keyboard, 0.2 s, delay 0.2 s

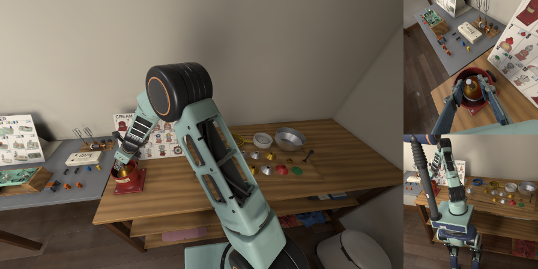R -399 590 442, -57 81 16, 28 0 96, 40. Base. Camera 761, 0 67 74, 100 0 0

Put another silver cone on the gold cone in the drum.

> d33 r30 w9
